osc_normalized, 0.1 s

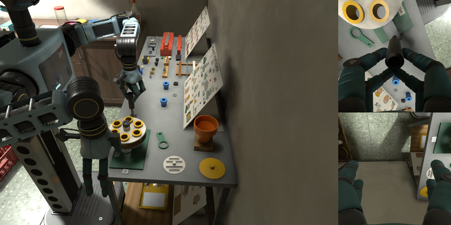R 404 -401 1147, 0 0 -100, 0 100 0, 112, tips 19 -66 131, 19 66 131, -19 66 131, -19 -66 131. L 391 29 1067, 0 0 -100, -87 50 0, 17, tips 19 16 131, 19 -17 131, -19 -7 128, -19 6 128. Base. Camera 588 -749 1631, -5 77 -64, 100 6 0

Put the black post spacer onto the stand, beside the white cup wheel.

[0.000, 0.000, 0.000, 0.000, 0.000, 0.000, -1.00, 0.000, 0.000, 0.000, 0.000, 0.000, 0.000, 0.000, 0.000, 0.000, 0.000, 0.000, 0.000, -0.001, 0.000, -0.053, -0.006, 0.013, 0.001, 0.97, 0.000, 0.000, 0.000, 0.000, 0.000, 0.000, 0.000, 0.000, 0.000, 0.000, 0.000, 0.000, 0.000, 0.000, 0.000]
